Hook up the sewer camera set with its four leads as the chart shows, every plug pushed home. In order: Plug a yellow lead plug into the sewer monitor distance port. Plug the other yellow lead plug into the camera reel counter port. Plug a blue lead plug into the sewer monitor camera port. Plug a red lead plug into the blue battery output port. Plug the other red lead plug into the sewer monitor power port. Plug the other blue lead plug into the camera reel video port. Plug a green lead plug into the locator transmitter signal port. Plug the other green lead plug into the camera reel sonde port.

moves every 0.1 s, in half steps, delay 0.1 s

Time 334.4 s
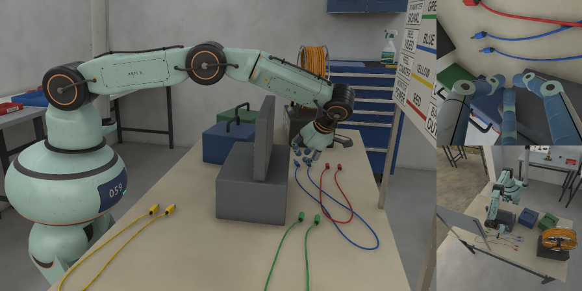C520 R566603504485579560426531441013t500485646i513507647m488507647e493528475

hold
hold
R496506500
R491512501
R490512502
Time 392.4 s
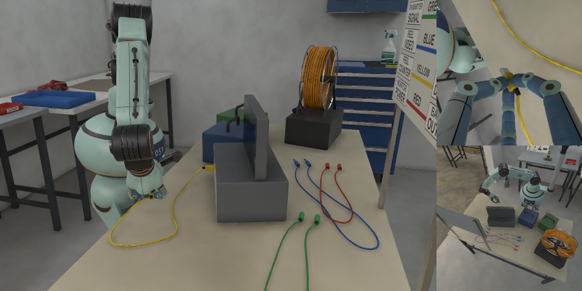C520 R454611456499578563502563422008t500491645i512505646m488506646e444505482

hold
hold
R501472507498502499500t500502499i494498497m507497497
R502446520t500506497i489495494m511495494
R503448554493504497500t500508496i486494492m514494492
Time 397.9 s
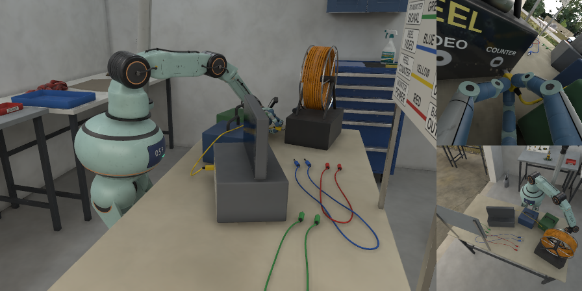C520 R564614613536518409407499463006t500493644i512505646m489506645e492547624

R507500499498500490500t500502499
R513502499500500480500
R514502497499500482500
R513502495
R510500496
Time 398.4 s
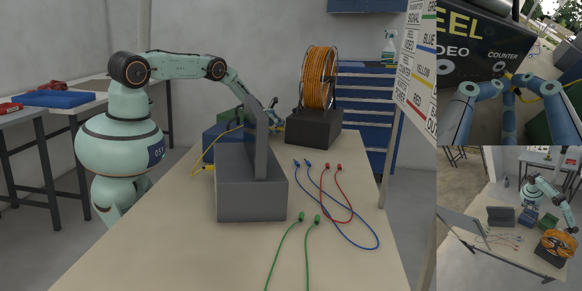C520 R566614613538514408407508463006t500493644i512505646m489506645e493551623

hold
hold
hold
hold
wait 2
R503502497502498496500
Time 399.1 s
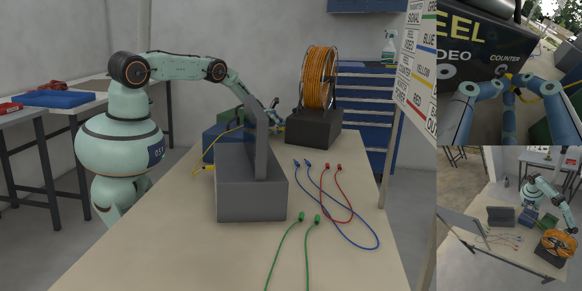C520 R567614612538513409408508463006t500493644i512505646m489506645e493552623

R504502495502498494500
R506500496
R506500496
R505502498t500501499
R505500498i482499491
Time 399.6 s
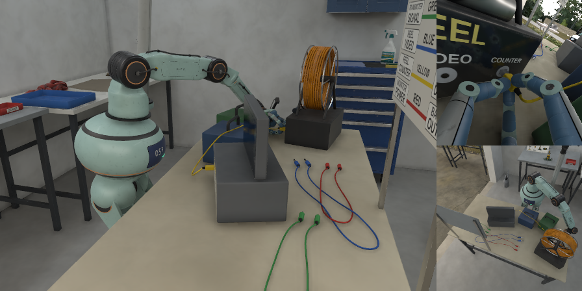C520 R569614611539513409408511462006t500493644i512505646m489506645e493552622

hold
R505498498
hold
R505500498
hold
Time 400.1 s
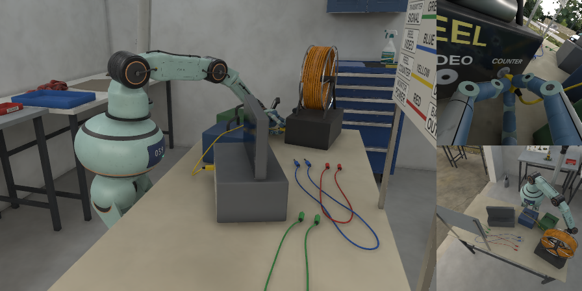C520 R569614611539513409408511462006t500494643i511506646m488507645e493552622

hold
R506500496t500507496i474493483m525489483
R509500493t500514491i467487474m532484474
R511500494497500501500t500514491i466487473m533484473
R512502492t500512493
R515502491t500510494i466487473
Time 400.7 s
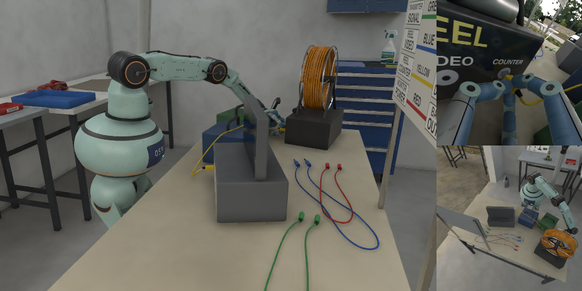C520 R570614611539512409408510462003t500497641i511506645m488507645e493554622

R515500489497498501500i467487474m532484475
R516502487t500514490i471482476m530482476
R519502486
hold
R512502488500500500500t500510493i470485476
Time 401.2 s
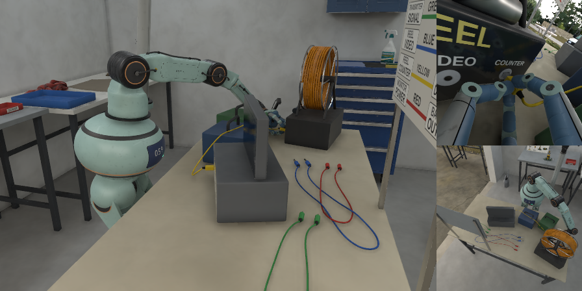C520 R571614611539511409408509462001t500501639i511505645m488506645e493556622

hold
hold
R510502487499500502500
R510502487497500503500
hold
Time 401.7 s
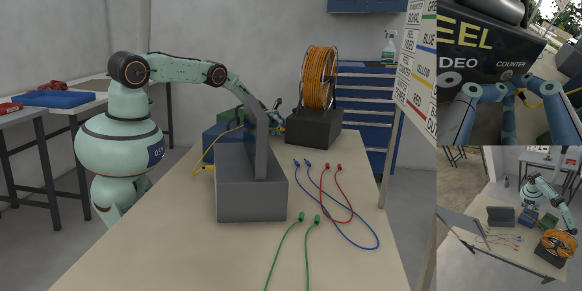C520 R571614611539511408408508462001t500501639i511504645m488506645e493556621

hold
hold
hold
R513502486
R515502485
R516502483
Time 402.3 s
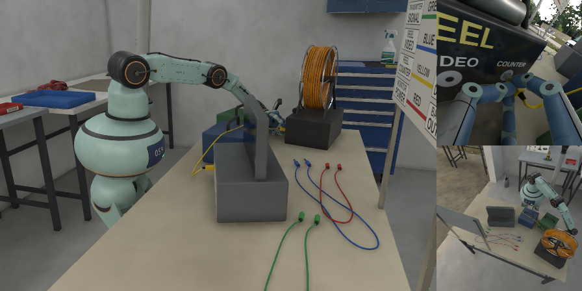C520 R571614611539510408408507462001t500501638i511505644m488506645e493558621

hold
hold
R512502483505498498500
R509500484509498495500
R511500485509500495500
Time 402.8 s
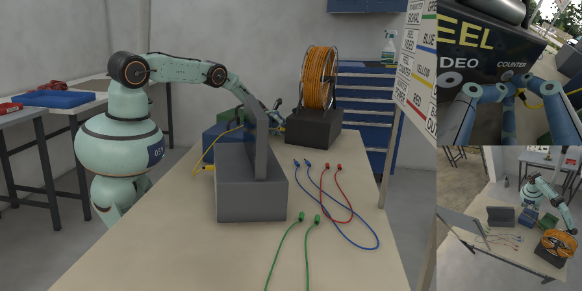C520 R571614611539511409408509462002t500502638i511504645m488506645e493557621

R511502485
hold
hold
R512502483497500501500
R514504482497500503500
R517504481496500505500
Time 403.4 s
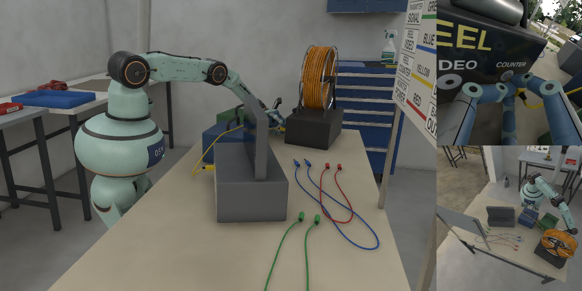C520 R571614611539512409408511462001t500502638i511504644m488506645e494555621

R518504479494500504500
hold
hold
hold
hold
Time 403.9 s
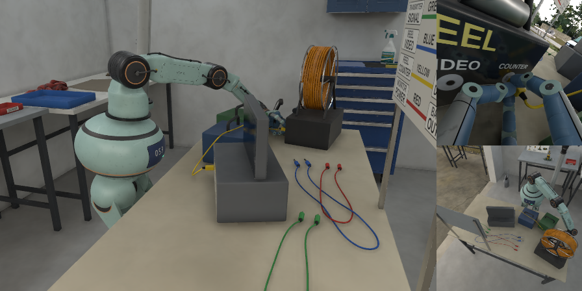C520 R572614610539510408408507462001t500502638i511503644m489506645e494558621

hold
R512502483503500499500
R514502482505500498500
R514502482508500497500
R515502480508500497500
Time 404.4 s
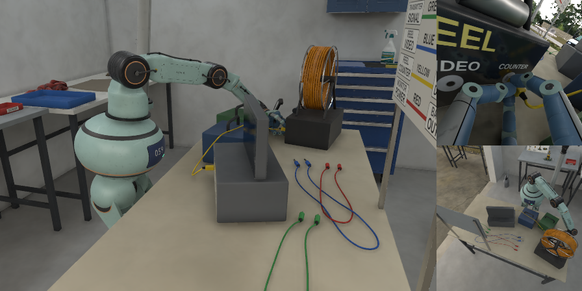C520 R572614610539511409408509462002t500502638i511503644m489506645e494558621

R515502480505500498500
hold
Ri471489478m528487478
hold
hold
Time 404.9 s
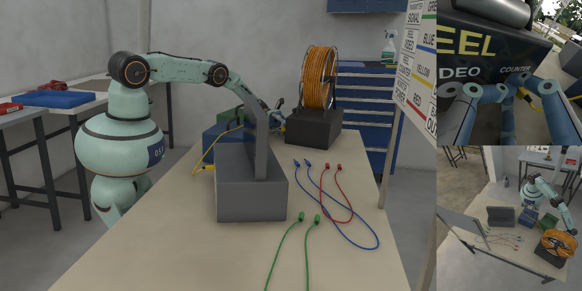C520 R574614609539513409408511462000t500503637i511500644m489503644e494556620

R508504486497500501500
R512504488494500504500
R514504488494500504500t500507495
R516504487496500505500
hold
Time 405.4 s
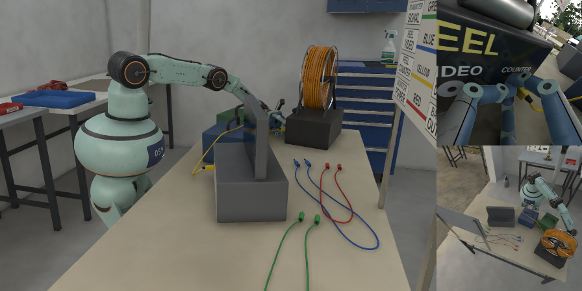C520 R574614609539510408408508462000t500503637i510500644m490503644e494560620

R514504487499498502500
hold
hold
R514504488
R508502492
R502502496t500502499i477492484m523490484
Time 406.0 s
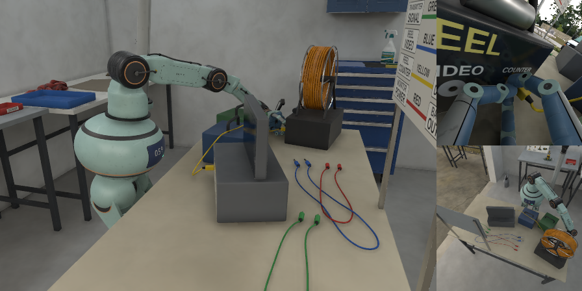C520 R574614609539510408408508462001t500504637i510501644m490503644e494561620

R497500501t500497503i484496491m516494491
R494498504t500494504i488497494m512497494
R494498504t500490506i493500497m508499497
R494500504t500483507i502505500m499504500
R497500501t500478508i508509502m493508502
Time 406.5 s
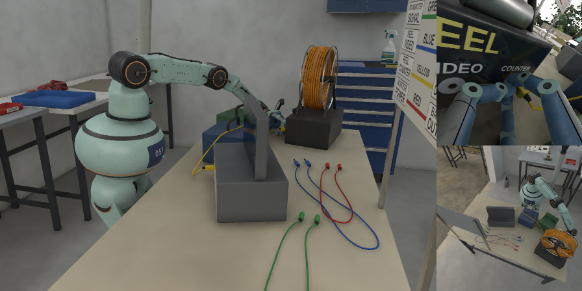C520 R573614610539510409408507461000t500501638i511499644m489502644e494559621

Rt500479507m492508502
Rt500490503i505508502m492507502
Rt500492503m493507502
Rt500492504m493506502
Rt500491504m492506502
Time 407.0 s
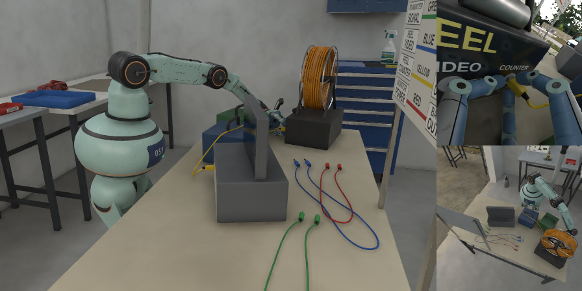C520 R573614610539511409408507462019t500485644i518510646m485508645e494558621

R500504500t500489504m492505502
Rt500488505m492504502
R499504502t500488505
R499504502t500487505m492503502
Rt500487504m492502501
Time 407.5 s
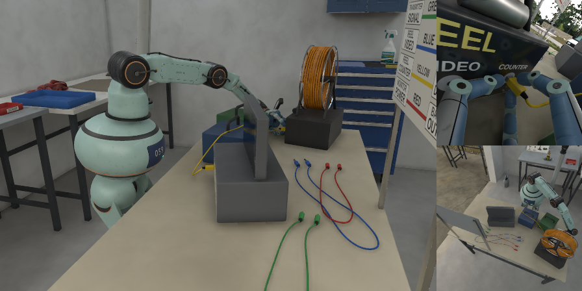C520 R572614610539511408408507462022t500483645i518510646m484512647e493558621

R502504501t500486504m492502501
Rt500486504m492502501
Rt500485504m491502501
R502504501501500498500t500485504m491501501
R497504501509508493500t500485504
R492504503520516489500t500485504
R490504502523520488500m491501500
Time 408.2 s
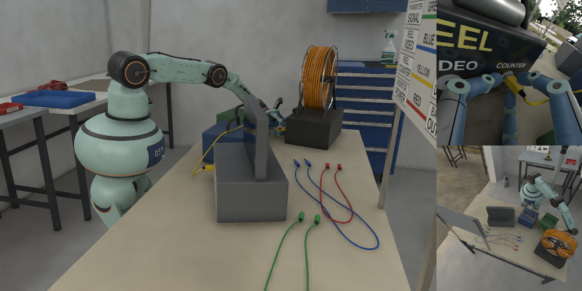C520 R571614611536514408407510465026t500479646i518510646m482512647e493557621

R489502500525522487500m492500500
R490502498525522487500t500493501
R490502498523522488500t500497501m495500501
R494500498515514491500t500501500m498500500
R498500499t500507499m500499500
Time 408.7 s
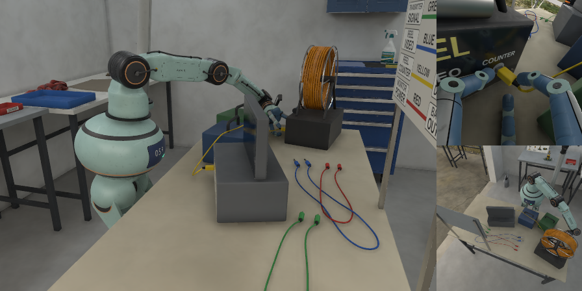C520 R568614611521532408404525487037t500468649i518511646m476512647e495554620

Rt500510498m505499500
Rt500509498m506499500
R498498499t500510498i497498500m506499499
R497496497t500508499m506498499
R495494496502502501500t500506499i496498500m506498499
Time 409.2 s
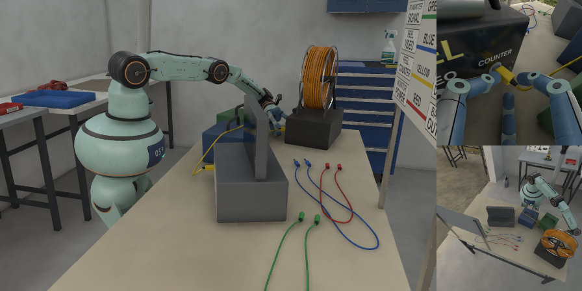C520 R567614611520534408404527489026t500479647i518510646m480511647e495552620

R495494496t500507499i496498500
Rt500503499i496498500m504498500
R502502496t500502499i496498500m503498500
R506504496i496498500m503498500
R510504498i496498500m504498500
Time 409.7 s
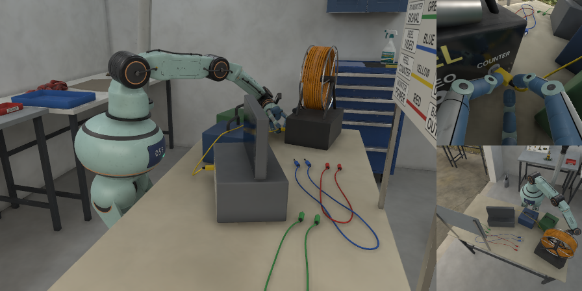C520 R567613611519535408404527490016t500482647i512507646m487508646e495550620

R512502497i498499500m504498500
R512500497t500502499i498498498m502498499
R513500495t500506498i493494496m506495496
R511500494
hold
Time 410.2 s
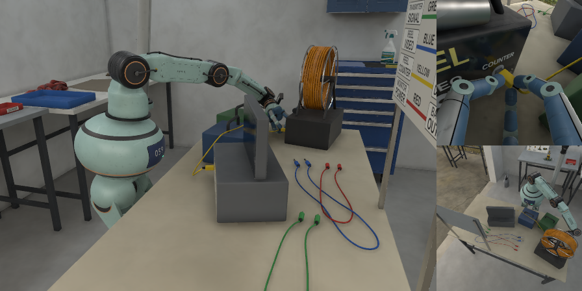C520 R569613611518535408404527491014t500485646i511510647m488510647e495556620

Rt500501499
hold
hold
R510500496
R512500497
R513500495
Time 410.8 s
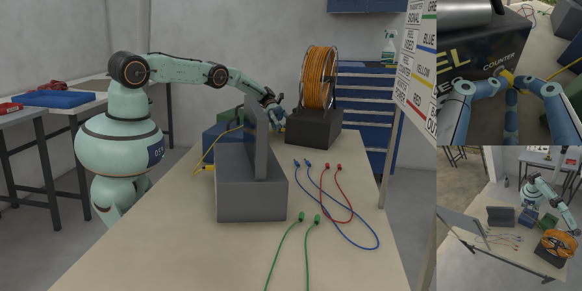C520 R569613611518535408404527491012t500489644i511510647m488511647e495557619

hold
Ri493491495
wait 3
R511500494
R513500495
R513500495
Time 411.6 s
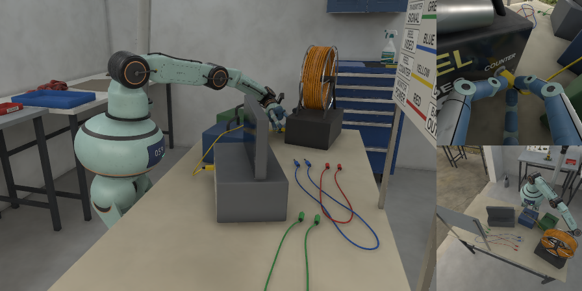C520 R569613611518535408404527491012t500489644i511511647m488511647e495559619

hold
hold
hold
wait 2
R516502494
R518500494
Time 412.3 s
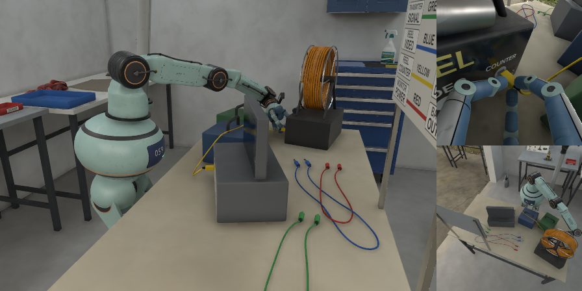C520 R570613611518535408404527491012t500489644i511511647m488512647e494560619

hold
hold
hold
hold
Ri492493496
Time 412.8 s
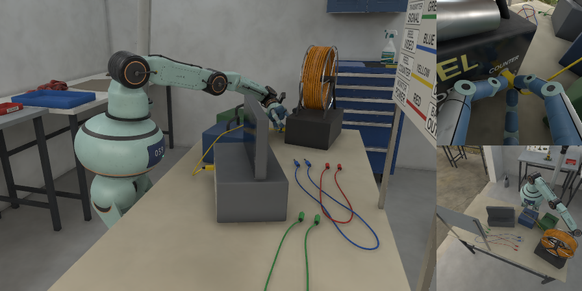C520 R571613611518535408404527491012t500489644i511509647m488512647e494564619

hold
R511502494
R513500490
R513500490
hold
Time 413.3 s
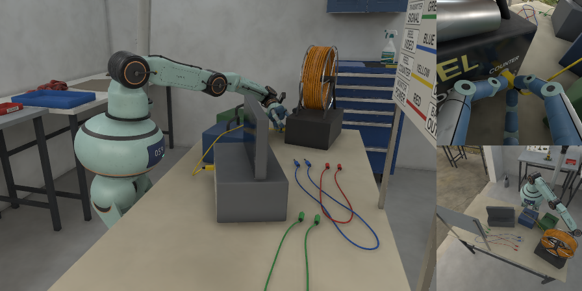C520 R571613611518535408404527491012t500489644i511510647m488512647e493566619

hold
R509502495
R503502499
R499502502
R495500502
R497500503t500498501i496497497m504495497
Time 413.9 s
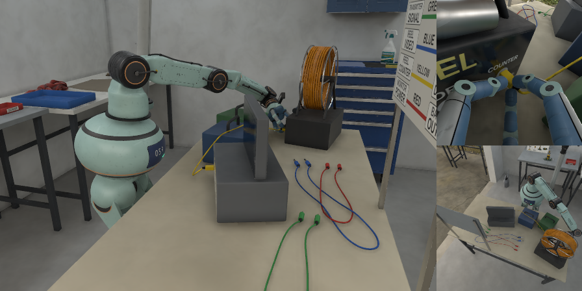C520 R570613611518534408404527491010t500489644i511507646m488509646e494562619

R498500504t500494502i503502500m497499500
R499500502t500492502i509505501m493502501
R497500501t500493502i509505502m492503502
hold
hold
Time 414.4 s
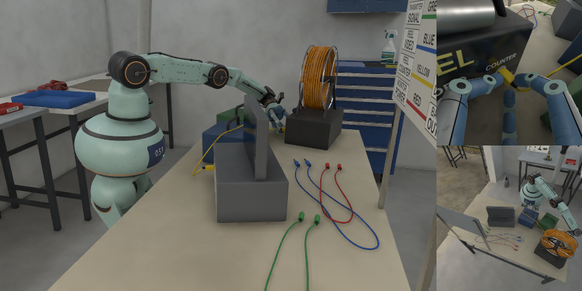C520 R569613612519535408404527491021t500481646i516509646m484509646e495557620

hold
R488482519t500496500i504502500m496502500
R478462532
R481434518m497502500
R490412493
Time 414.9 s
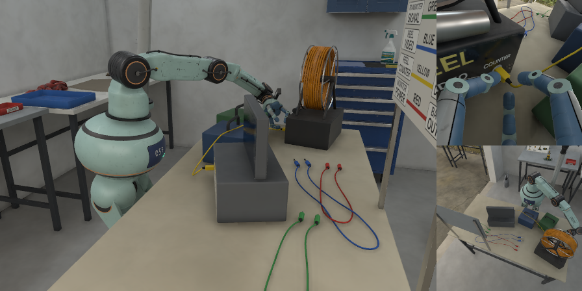C520 R566607616519534408404527490030t500477647i520511646m480511647e494552622

R489404480507496503500
R484410476515492506500
R483430462522486509500
R489456445526480511500
R493478430526478511500
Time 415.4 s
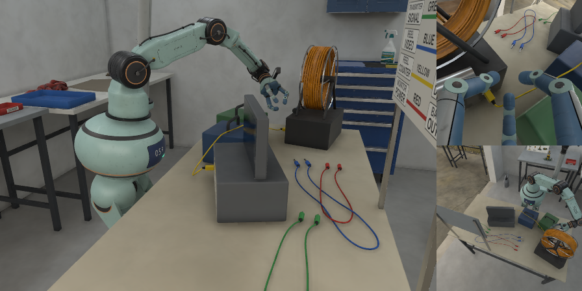C520 R563585609526547415404524484031t500476647i521512646m479512647e492513616

R493498421523476512500
R496514413519472510500
R499524410518470510500
R505534407518470510500
R514540406518468510500
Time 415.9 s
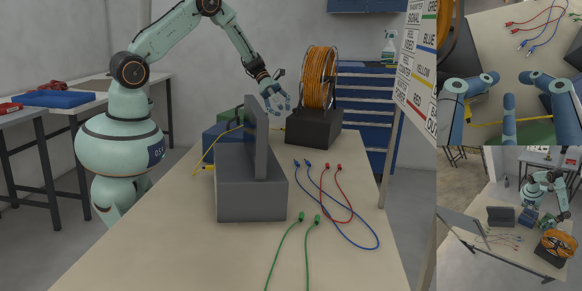C520 R563588586540564435409520464032t500476647i521512646m479512647e487487597

R527544411515468511500
R537544414512468512500
R545546415511466511500
R548546418509466508500
R546544422509468508500
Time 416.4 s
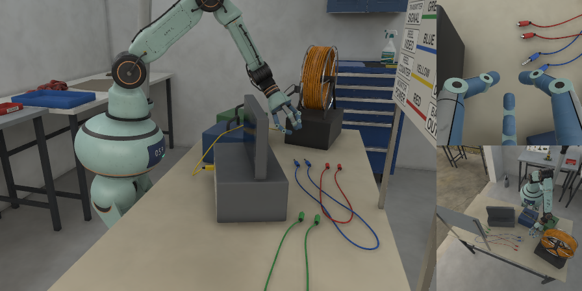C520 R572601563549576457422516440032t500476647i521512646m479512647e490483577

R543540429508470506500
R527522457506482502500
R511508485
hold
hold
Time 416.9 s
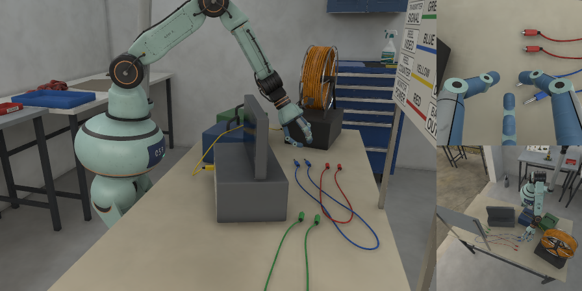C520 R579608551552580470432517428032t500476647i521512646m479512647e495488565

hold
hold
R500500500 B501497500
B505491500
B510483500
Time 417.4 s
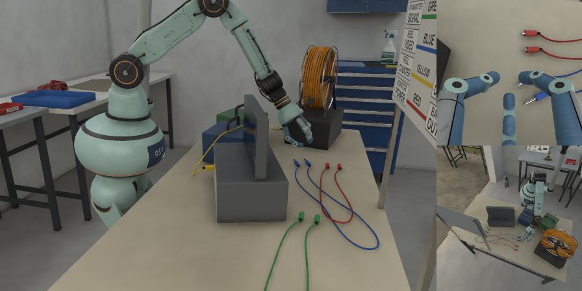C520 R580608551552580469432517428032t500476647i521512646m479512647e495488565

B513478500
B513478500
B510484500
hold
hold
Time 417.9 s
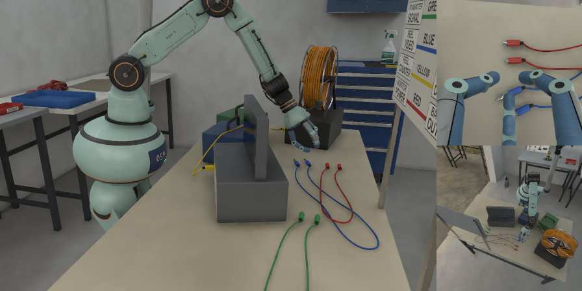C520 R583608539552580470432517428032t500476647i521512646m479512647e498488554

hold
hold
hold
hold
hold
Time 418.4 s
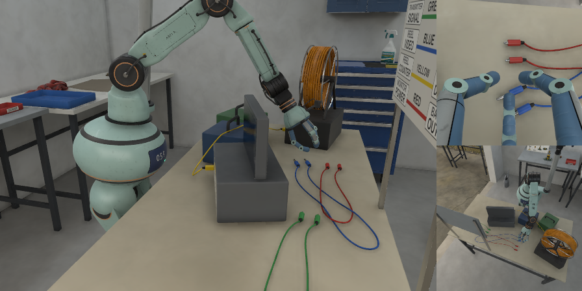C520 R583608540552580469432517428032t500476647i521512646m479512647e498488554

hold
hold
R499504491510488502500
R498508484519476506500
R495508481523470508500
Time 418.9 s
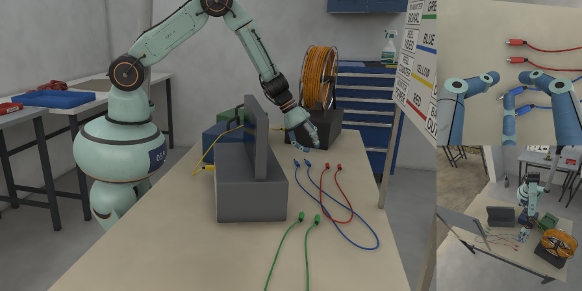C520 R583609539553582476436519425032t500476647i521512646m479512647e498487552

R494508482523470508500
R494508482525470508500
R494508482525470507500
R493506482523470508500
R493506482523470508500
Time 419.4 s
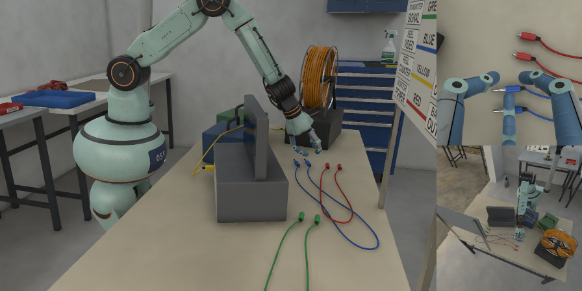C520 R581611535549587509457533416032t500476647i521512646m479512647e497488539

R491506481523470508500
R490506483525470508500
R490506483524470510500
R488506482522470509500
R487506484522472509500
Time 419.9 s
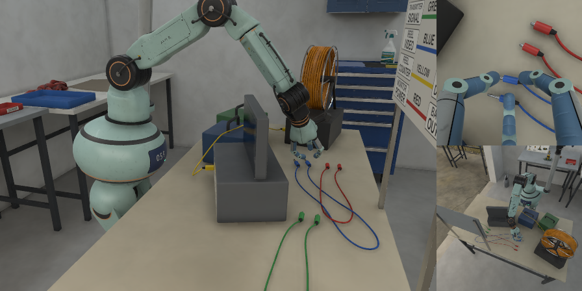C520 R578612531532584543480550416032t500476647i521512646m479512647e500497525

R487506484522472509500
R487506484522470509500
R486506483523470508500
R486506483522470509500
R485506485522470509500
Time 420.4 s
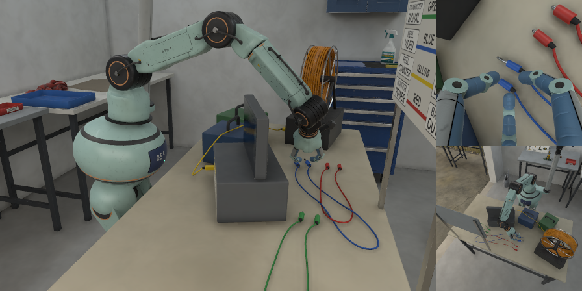C520 R574613527513576563495564423032t500476647i521512646m479512647e503509517

R482506486522470509500
R483506488520472509500
R490504493513482505500
R496502498
hold
